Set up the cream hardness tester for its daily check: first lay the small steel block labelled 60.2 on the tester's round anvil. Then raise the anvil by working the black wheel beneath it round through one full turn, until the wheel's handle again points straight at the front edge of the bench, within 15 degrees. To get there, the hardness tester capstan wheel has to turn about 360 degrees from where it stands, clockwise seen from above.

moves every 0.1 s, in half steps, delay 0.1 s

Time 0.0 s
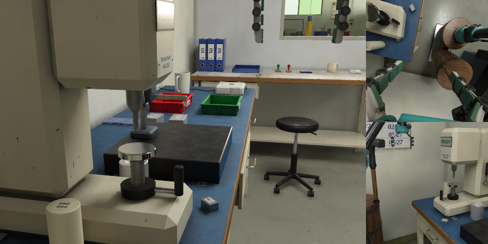C515 R550506412500600500598500482116

R502498499
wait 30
R497514510504496499486
R492532522509492498472
R487550536514488499500
R483566547517486499460
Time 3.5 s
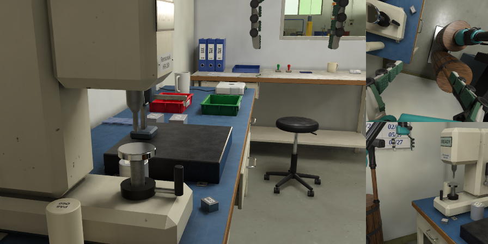C515 R549510415501600503599500485116

R480576552522484498460
R478578553523482500460
R480580555524482501464
R481580556524482501500
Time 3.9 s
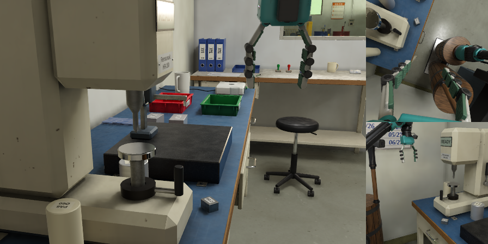C515 R544527426501598518600500497077

R480580555524482501500
R480578555522482503500
R480578555522480503500
R478580556522480505500
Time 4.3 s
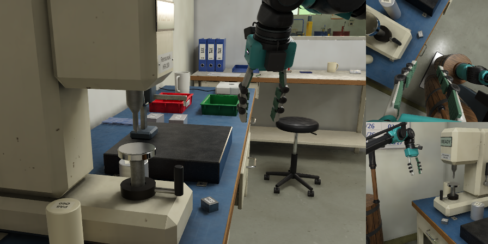C515 R540545439497594534599500511055

R478580556522482505500
R480578555522482505500
R478578553521482507500
R478580553521482507500
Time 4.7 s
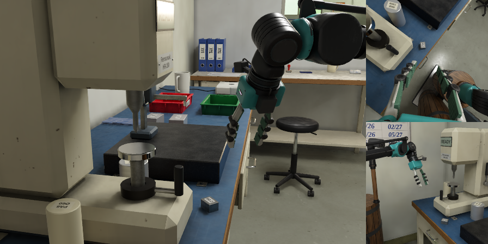C515 R535563451488587548597500525055

R477580554522482508500
R477578554520482509500
R478578553519482511500
R478578553517482509500
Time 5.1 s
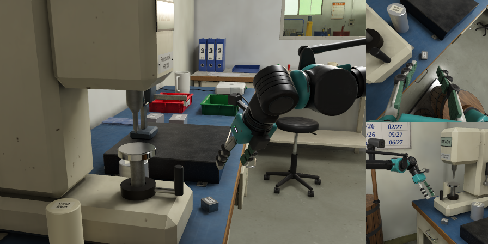C515 R530582464477577559593500537055

R479574550517484509500
R481566546515486509500
R483548534511488507500
R489530522507492505500
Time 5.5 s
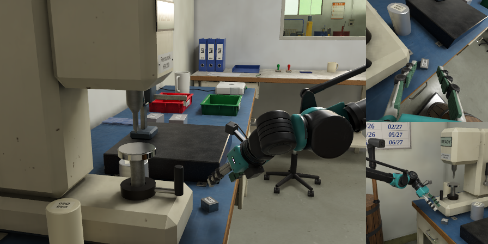C515 R526598475464567565588500548055

R495514509504496502500
hold
hold
hold
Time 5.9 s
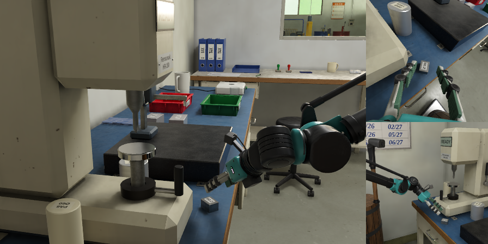C515 R525603478461564566586500552055

hold
hold
R500496497
hold
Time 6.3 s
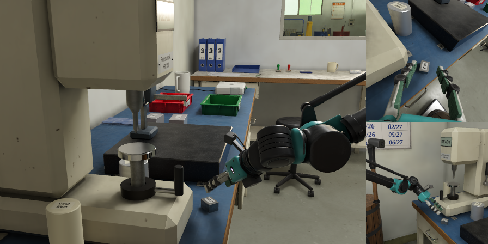C515 R525603478461564566586500552055

hold
hold
hold
hold
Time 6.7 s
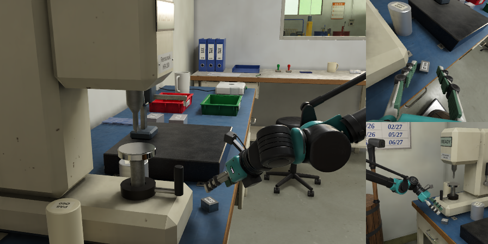C515 R525603478461564566586500552055

hold
hold
hold
hold
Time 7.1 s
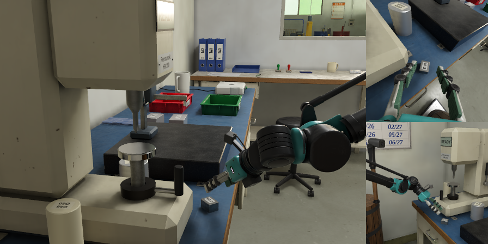C515 R525603478461564566586500552055

hold
R500500500
R497508505
R490520513
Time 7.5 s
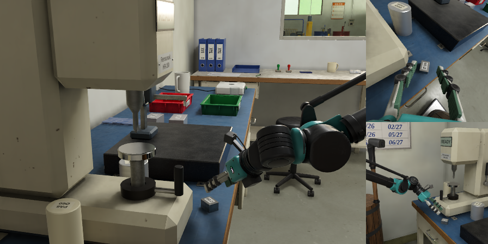C515 R525603478461564566586500552055

R485536522
R483546527
R486550524
R489546519
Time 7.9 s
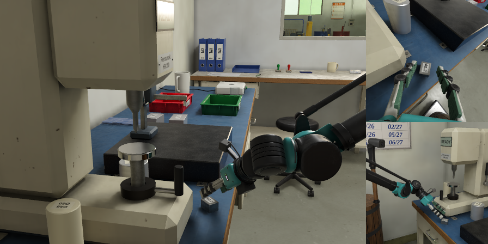C515 R521611483461564566586500552055

R495534509
R498522504500500500460
R498512501500500500460
R500504500500500500460
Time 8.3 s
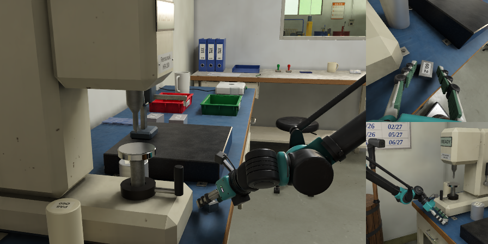C515 R520619486461564566586500552055

hold
hold
R502498499500500500460
R502498499500500500461
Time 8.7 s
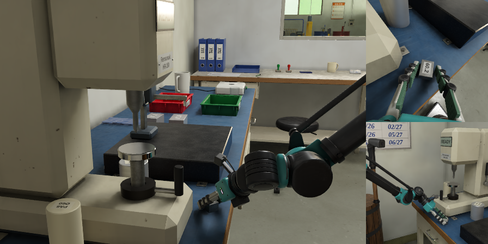C515 R519620486461564566586500552039

hold
hold
hold
hold
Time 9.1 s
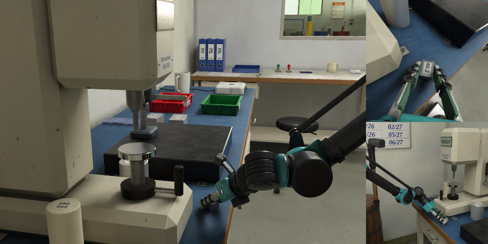C515 R519620486461564566586500552031

hold
hold
hold
R502478499
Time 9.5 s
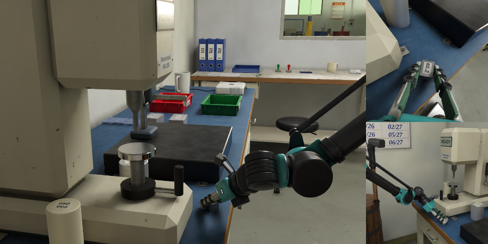C515 R520620486461564566586500552031

R502456499
R502436499
R500420497501498502500
R497412493501494502500
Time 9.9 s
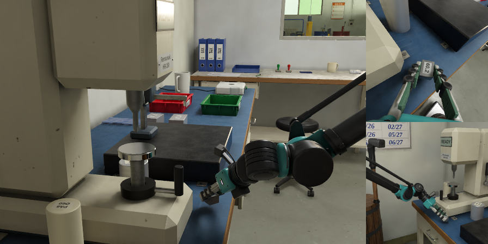C515 R519612486461565565586500551031

R491410489501490502500
R486410483501486502500
R483412478501480502500
R475416472501474502500
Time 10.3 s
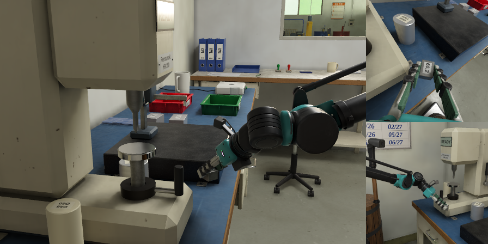C515 R517593483456565562582500557031

R470424465501468502500
R466438461501466502500
R466450461501464502500
R463458460501464502500
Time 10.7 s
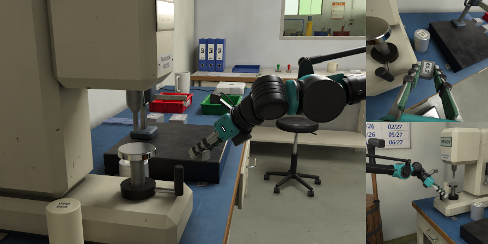C515 R511577476444565551567500574031

R463462460500464503500
R461464457500464503500
R459464456501464502500
R455468454500466500500
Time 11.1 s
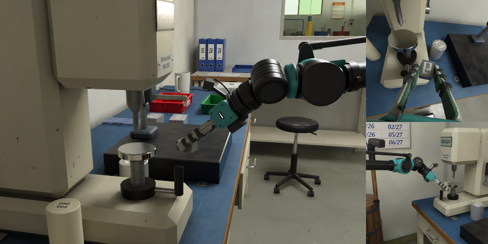C515 R502568468432564534545500589031

R454474452500468500500
R460484460500478503500
R473494470498488501500
R488498484500494500500
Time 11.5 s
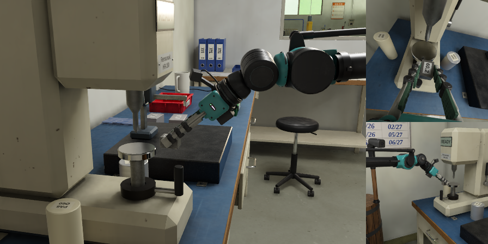C515 R493563458426564519524500597031

R496498495
hold
hold
hold
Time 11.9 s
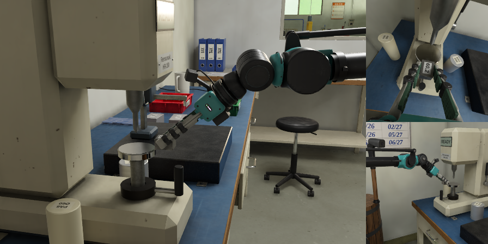C515 R491563456425564517522500598031

hold
R503496498
R504496499
hold
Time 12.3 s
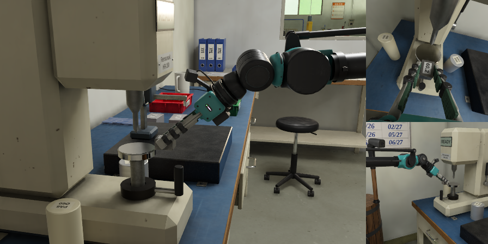C515 R491563456425565517522500598031

hold
hold
hold
hold
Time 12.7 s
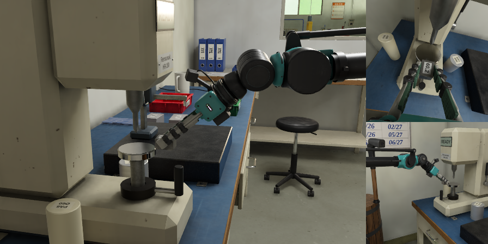C515 R491563456425565517522500598031

hold
hold
hold
hold
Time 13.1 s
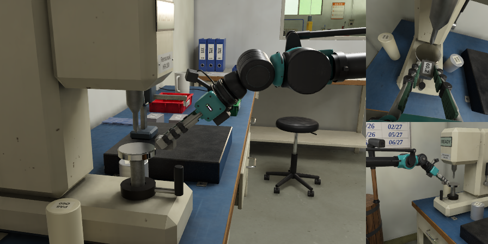C515 R491563456425565517522500598031

R487498503
R471500505
R461500508
R458498508
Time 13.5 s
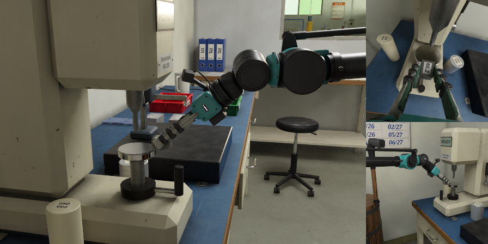C515 R488563457425565517522500598031

R455496508
R455496508
R462498507
R471502505
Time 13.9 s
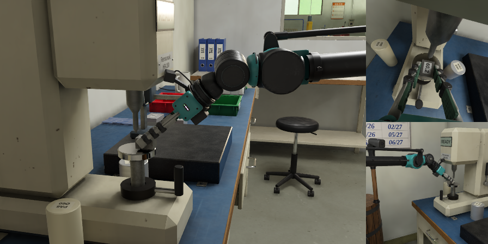C515 R478564459426565517522500598031

R484504502
R497504500
hold
hold
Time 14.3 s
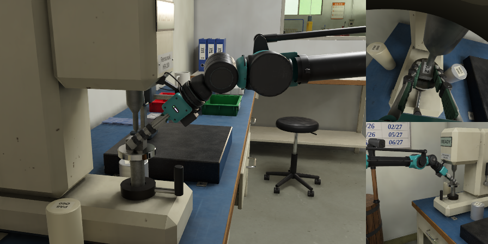C515 R473565460425564517522500598031

hold
R502496499500500500500
hold
hold
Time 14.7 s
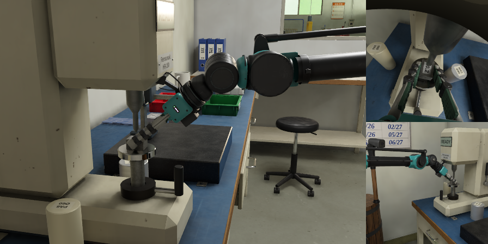C515 R473565460425564517522500598031

hold
hold
R503498498500500500516
hold
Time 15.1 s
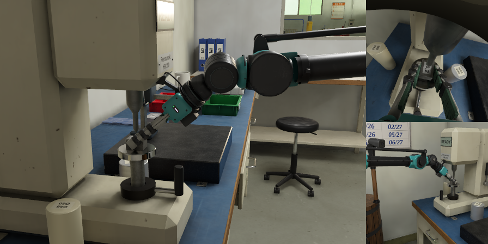C515 R473565460425564517522500598031

hold
hold
hold
hold
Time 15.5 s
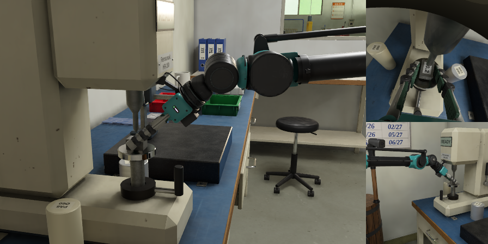C515 R473565460425564517522500598046

hold
hold
hold
hold
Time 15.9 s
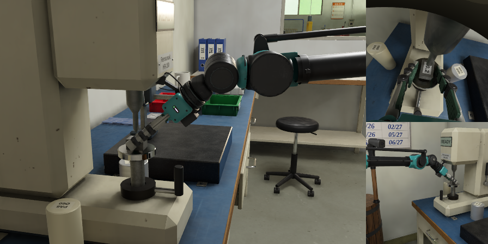C515 R473565460425564517522500598048

R522496495
R542494492
R563492486
R576494483501500504496
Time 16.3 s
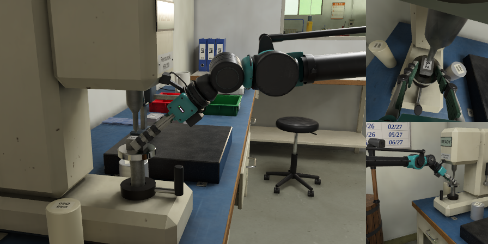C515 R478564460425564517522500598048

R585504481502500509500
R586520483502500512500
R561544487502500512500
R534562491502500509500
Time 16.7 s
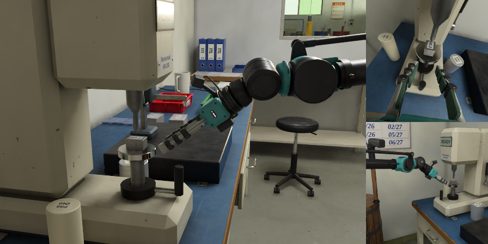C515 R495566456422560517522500598048

R512566496502500506500
R502560499501500504500
R500548500501500504500
R500534500501500502460
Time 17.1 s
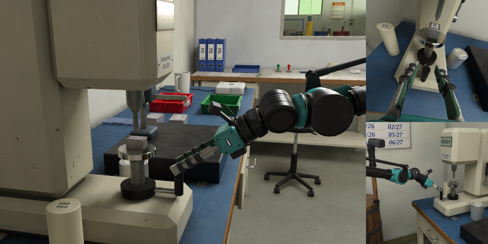C515 R499580455418554518522500598044

R502518499500500500460
R500508500500500500461
hold
hold
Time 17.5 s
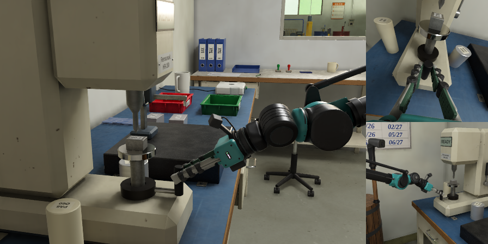C515 R499585455417553518522500598021

hold
R500500497
R496500485500506497500
R491500469500512497500
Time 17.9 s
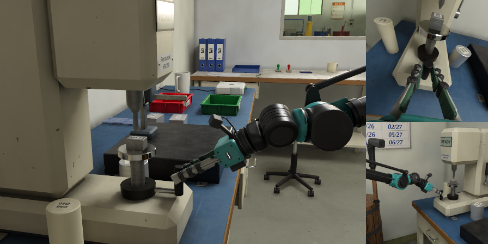C515 R499585455417553518522500598021

R478500451500514500500
R467500439498518501500
R456500438498520501500
R449500443500520500500
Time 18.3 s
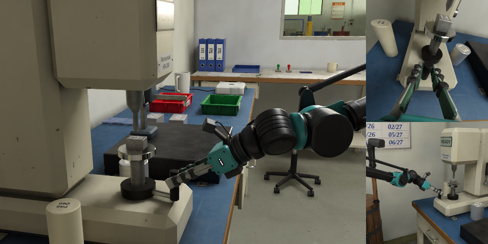C515 R495585446421553530535500594021

R441500452499522498500
R436500462497522500500
R431500471498520501500
R429500482500520500500
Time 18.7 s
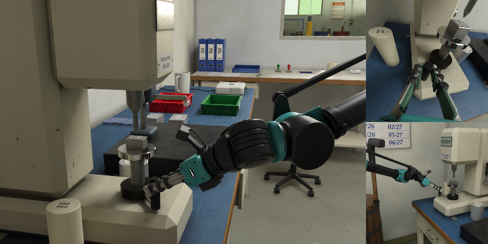C515 R483585437428553544552500585021

R427500492500522500500
R427500502498522501500
R429500513498520501500
R432500524498520501500
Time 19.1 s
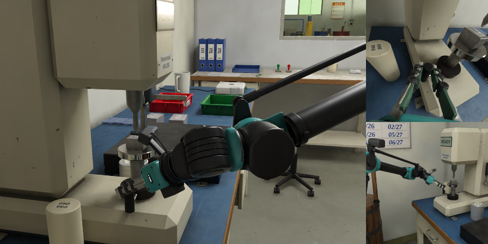C515 R468585435437553557567500574021

R435500534501520502500
R440500543500522500500
R447500552498520501500
R455500559501520502500
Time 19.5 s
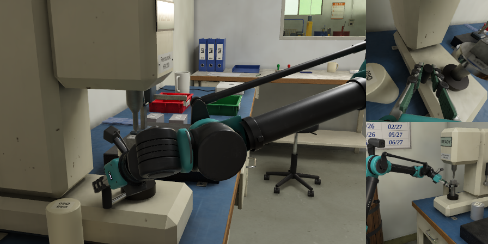C515 R454585441448554567579499561020

R466498566501522502500
R476498566501520502500
R487498554501514502500
R496498537501510502516
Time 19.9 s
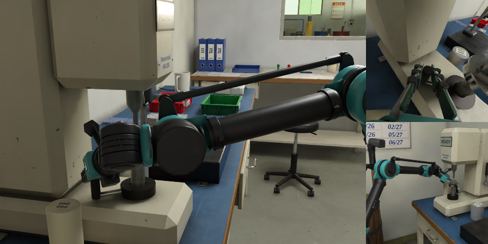C515 R446585454460553574588500548020

R502498522
R504498512500502500500
hold
R500498500
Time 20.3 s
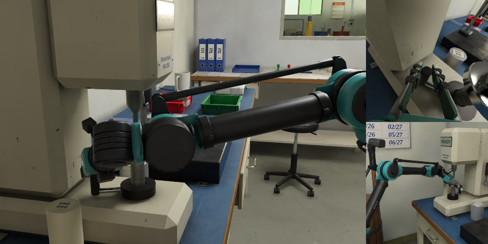C515 R445586459464553576590500543030

hold
hold
hold
hold
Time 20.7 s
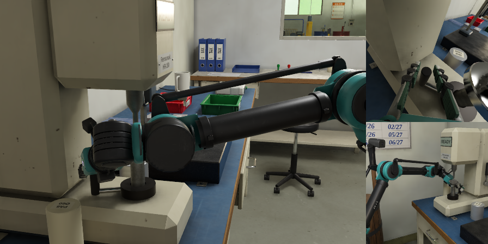C515 R445586459464553576590500543036

hold
hold
hold
R512496480500496500500
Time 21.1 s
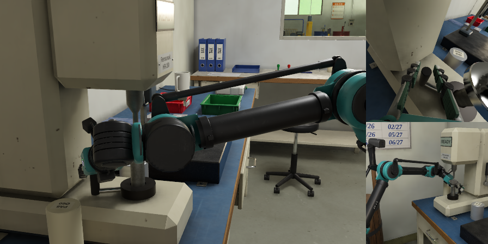C515 R445586459464553576590500543036

R524496460500490500500
R540496438501480502500
R552498428500472500500
R566498435500468500500
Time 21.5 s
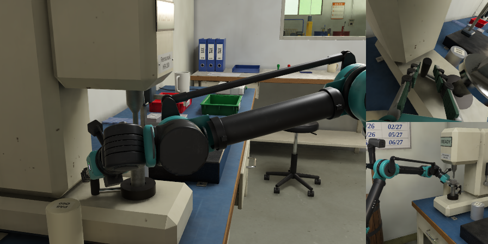C515 R450586452457553573586500550036

R571498454500464500500
R570496472500462500500
R570496488500462500500
R568498502500462500500
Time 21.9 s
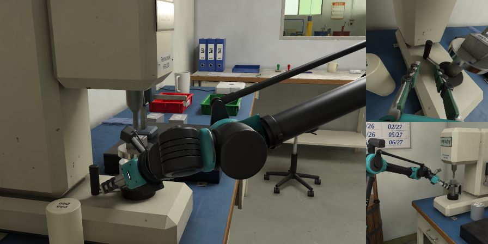C515 R464586441439552560570500571036

R568498512498462501500
R565498517498464501500
R560498521500464500500
R554498526500462500500
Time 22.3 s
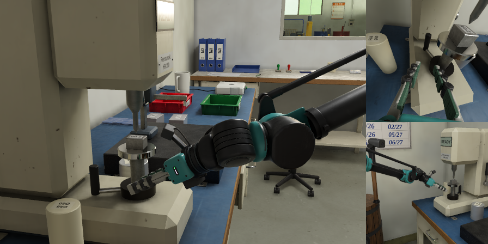C515 R478586442424552540547500588036

R548498531500462500500
R539498536501464502500
R531498542501466502500
R522498547500466500500
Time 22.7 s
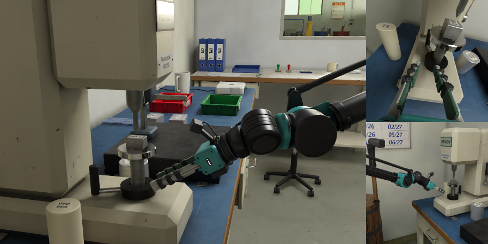C515 R489586449416551518520500598036

R513498548500468500500
R506498552501468502500
R498498558501466502500
R489498560498464501500
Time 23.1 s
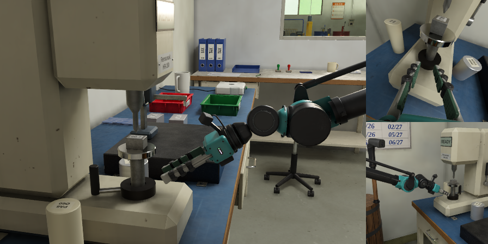C515 R492586460414551497496500600036

R480496555498462501500
R473496547501462502500
R467496539501462502500
R461498531500462503500
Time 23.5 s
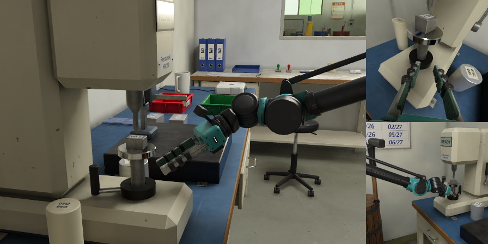C515 R488586473418550472468500595036

R455498523500462503500
R447498514498462501500
R442498508500462500500
R440498502500462500500
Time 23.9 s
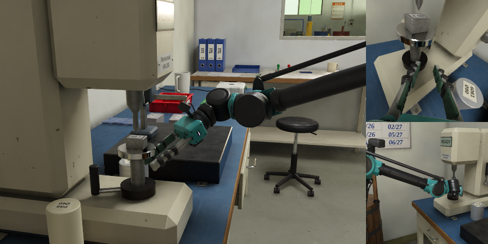C515 R478586479429548449442500582036

R438498496498462501500
R436496487498464501500
R436498477498464501500
R439498465498462501500
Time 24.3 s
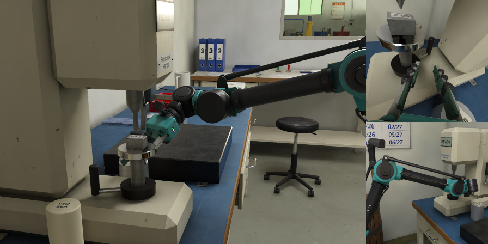C515 R464586478446548431421500562036

R442496449498462501500
R449496433498466501500
R460498422498472501500
R473496424498478501500
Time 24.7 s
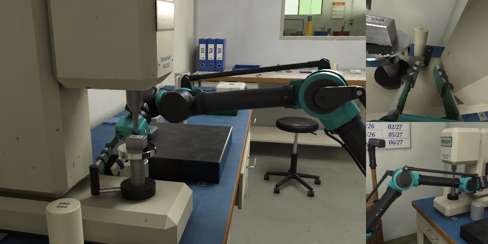C515 R451586468467548418407501537036

R485496443498486501500
R493498465498492501463
R498498481
R501496492
